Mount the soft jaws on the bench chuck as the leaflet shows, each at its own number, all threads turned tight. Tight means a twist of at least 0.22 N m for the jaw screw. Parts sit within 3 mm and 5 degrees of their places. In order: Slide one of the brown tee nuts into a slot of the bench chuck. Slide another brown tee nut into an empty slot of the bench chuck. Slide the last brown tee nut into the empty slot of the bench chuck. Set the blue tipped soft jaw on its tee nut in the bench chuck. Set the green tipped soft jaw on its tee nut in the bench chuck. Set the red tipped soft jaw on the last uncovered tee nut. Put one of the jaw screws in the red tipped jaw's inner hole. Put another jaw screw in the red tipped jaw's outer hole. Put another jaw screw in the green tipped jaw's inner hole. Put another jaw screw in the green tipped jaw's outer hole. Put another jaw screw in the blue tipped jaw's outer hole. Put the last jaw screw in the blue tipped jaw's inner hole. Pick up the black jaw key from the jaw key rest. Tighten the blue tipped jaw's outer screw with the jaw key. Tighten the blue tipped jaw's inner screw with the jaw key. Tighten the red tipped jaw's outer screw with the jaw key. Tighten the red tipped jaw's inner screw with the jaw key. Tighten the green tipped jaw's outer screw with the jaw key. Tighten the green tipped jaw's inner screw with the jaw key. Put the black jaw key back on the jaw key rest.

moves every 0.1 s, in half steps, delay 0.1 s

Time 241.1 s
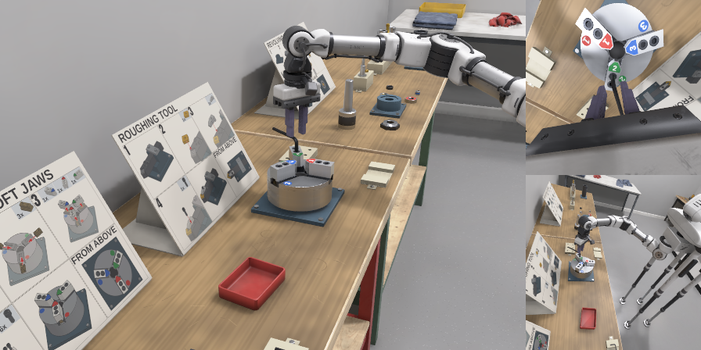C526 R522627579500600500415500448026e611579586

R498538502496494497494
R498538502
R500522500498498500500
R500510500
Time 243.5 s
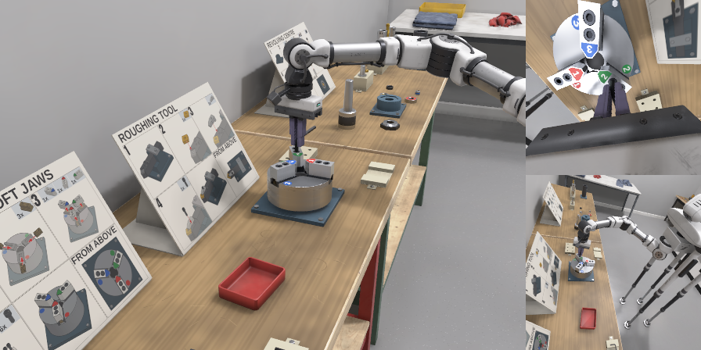C526 R523634579501600500416501554008e612579587

hold
hold
R500498502502498502500
R498488502507500509500
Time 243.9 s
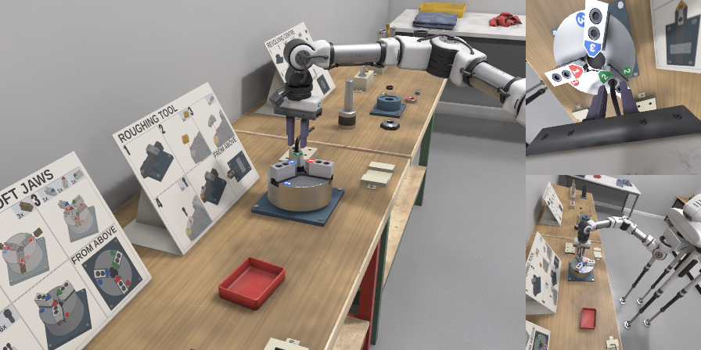C526 R523635579500600500412500548024e613580587

R495478503511502520500
R495470505518504529500
R497468508523504534500
R507470507525504536500e566480522
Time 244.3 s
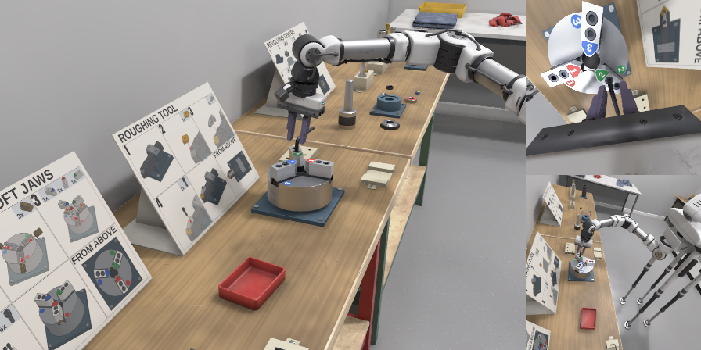C526 R522631580487599509414485548024e619577589

R519476507525506538500
R531482509523506540500
R537486507523504538500
R539490508523504538500
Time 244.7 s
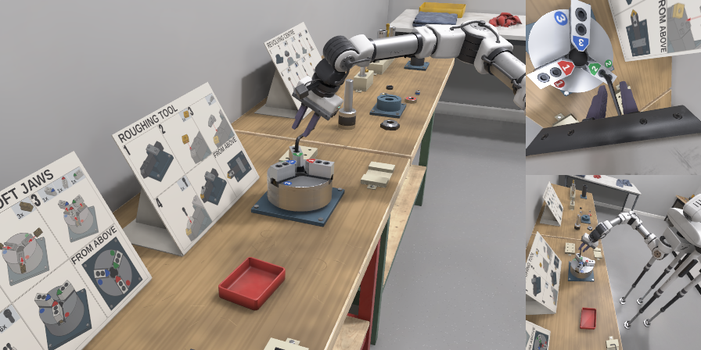C526 R526626582461588527425453546024e634572594

R537496507523504538503
R525508510523504538500
R511518510523504538504
R499518508519502533500
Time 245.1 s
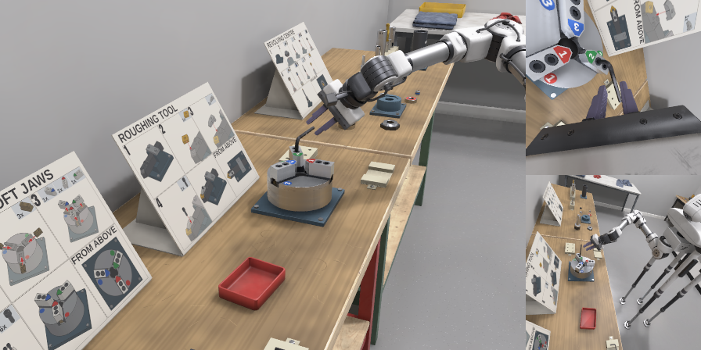C526 R533625583440568542443427537024e649573596

R495512505514502526500
R495506503508502515500
hold
hold
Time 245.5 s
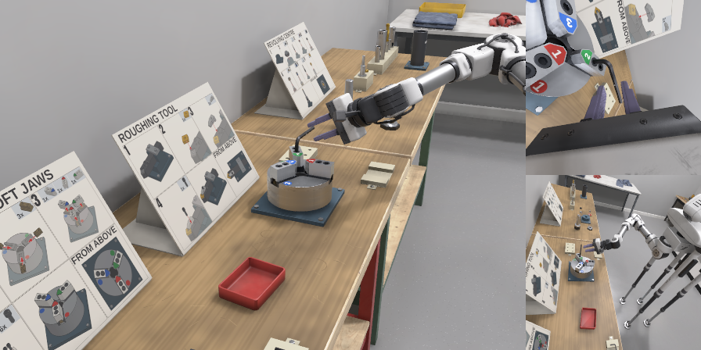C526 R533628584429550550459414529028e652582599

hold
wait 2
R488508510500494500500
R475514519498486502500
R471518520496484501500
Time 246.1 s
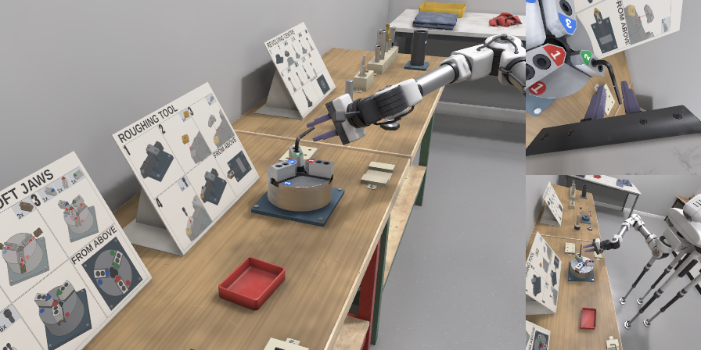C526 R532628585428550549459413528028e652583599

R475516517496486501500
R484510510498492502500
hold
hold
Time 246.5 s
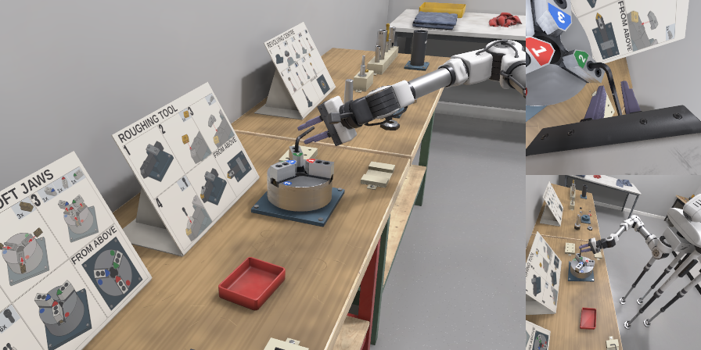C526 R527631589424550541457414527028e653586599

R500500500500500500472
hold
hold
hold
hold
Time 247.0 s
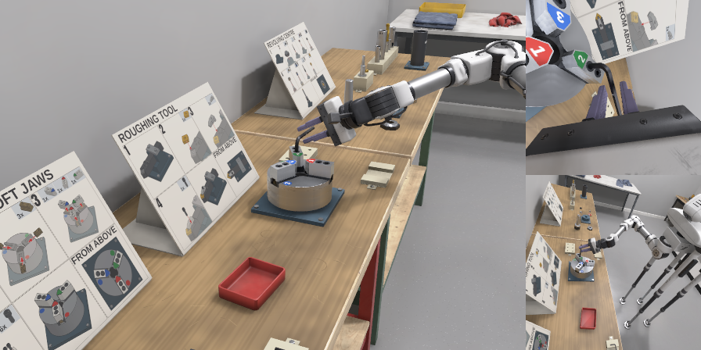C526 R526631589424550540457414527017e653586599

hold
R500498500
R500492500
R500486500
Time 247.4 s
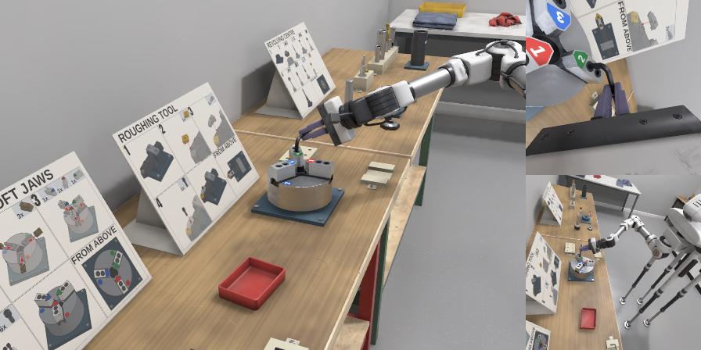C526 R526631589424550540457414527007e653586599

R500482500
R500482500
hold
R500496500
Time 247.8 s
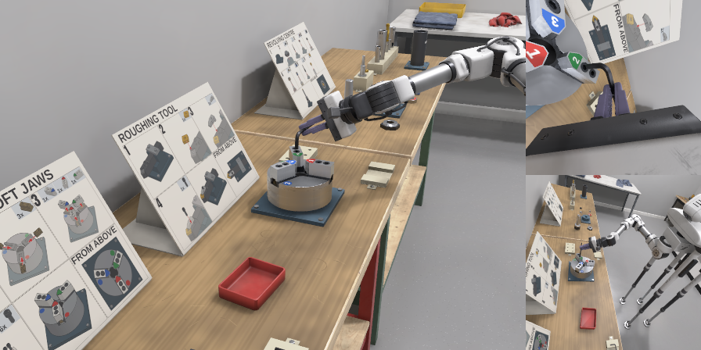C526 R526628589424550540457414527007e654584599

hold
hold
R500480500
R500458500
R502450500
